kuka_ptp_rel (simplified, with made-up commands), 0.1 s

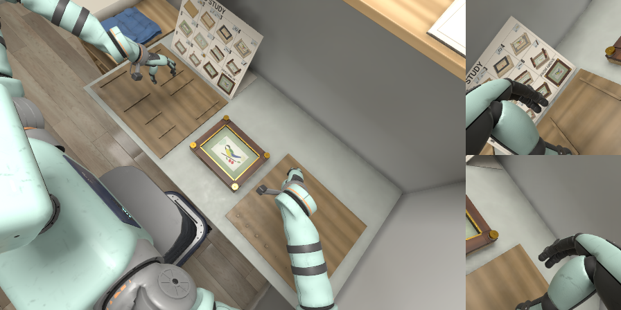R joints 35 78 -32 125 78 -78 69, 449 -285 211, 0 0 -100, 99 16 0, 59, tips 12 4 104, 20 76 105, 5 75 105. L joints 124 81 -142 125 54 -34 92, 449 282 211, -1 0 -100, -98 18 1, 60, tips 13 -3 104, 20 -76 106, 5 -76 105. Torso joints 301. Base. Camera 183 -228 871, 31 18 -93, 68 -73 8

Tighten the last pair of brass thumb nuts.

R: PTP_REL {A1 -0.25, A2 0.21, A3 0.13, A4 0.08, A5 -0.02, A6 0.24, A7 -0.13}
L: PTP_REL {A1 0.11, A2 0.07, A3 -0.10, A4 0.00, A5 0.11, A6 0.05, A7 -0.18}
L: GRIP(59.4)
